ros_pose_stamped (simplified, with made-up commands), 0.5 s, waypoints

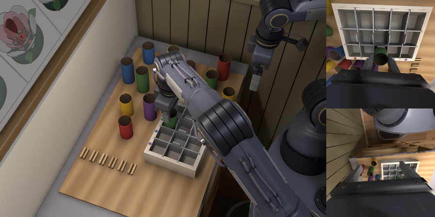R 260 -213 261, 0 0 -100, 1 100 0, 110. L 481 -93 108, 0 0 -100, 10 99 0, 40. Base. Camera 235 605 1183, 21 -54 -82, -94 -34 -1
right_pose: {position: {x: 0.2601, y: -0.2125, z: 0.2611}, orientation: {x: 0.004, y: 1.000, z: 0.002, w: 0.002}}
right_gripper: {position: 0.1100}
left_pose: {position: {x: 0.4813, y: -0.0930, z: 0.1078}, orientation: {x: 0.052, y: 0.999, z: -0.002, w: 0.001}}
left_gripper: {position: 0.0397}
base: {forward: 0.0000, left: 0.0000, turn_left: 0.000}

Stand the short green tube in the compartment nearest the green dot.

right_pose: {position: {x: 0.2599, y: -0.2127, z: 0.2611}, orientation: {x: 0.004, y: 1.000, z: 0.002, w: 0.002}}
left_pose: {position: {x: 0.4810, y: -0.0934, z: 0.0950}, orientation: {x: 0.052, y: 0.999, z: -0.002, w: 0.002}}
left_gripper: {position: 0.0340}
base: {forward: 0.0001, left: 0.0000, turn_left: 0.000}
